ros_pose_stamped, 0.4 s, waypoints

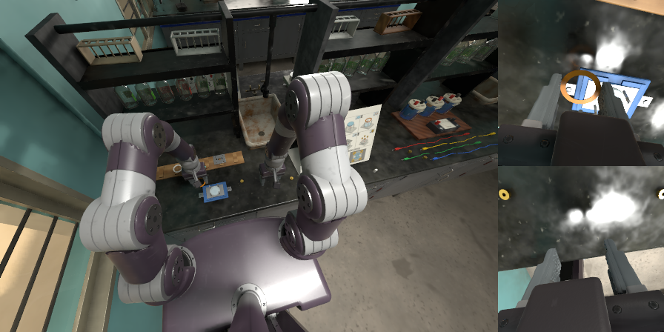R 323 -191 113, 1 0 -100, 0 -100 0, 58. L 421 122 66, 0 1 -100, 0 -100 -1, 49. Base. Camera 10 -17 778, 52 -13 -84, -24 -97 0
right_pose: {position: {x: 0.3232, y: -0.1906, z: 0.1133}, orientation: {x: -1.000, y: 0.000, z: -0.003, w: 0.001}}
right_gripper: {position: 0.0577}
left_pose: {position: {x: 0.4209, y: 0.1216, z: 0.0655}, orientation: {x: -1.000, y: 0.002, z: 0.000, w: 0.003}}
left_gripper: {position: 0.0491}
base: {forward: 0.0000, left: 0.0000, turn_left: 0.000}

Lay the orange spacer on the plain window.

right_pose: {position: {x: 0.3232, y: -0.1910, z: 0.1132}, orientation: {x: -1.000, y: 0.000, z: -0.003, w: 0.001}}
left_pose: {position: {x: 0.3797, y: 0.0652, z: 0.0629}, orientation: {x: -1.000, y: 0.003, z: 0.004, w: 0.001}}
left_gripper: {position: 0.0447}
base: {forward: 0.0001, left: 0.0000, turn_left: 0.000}
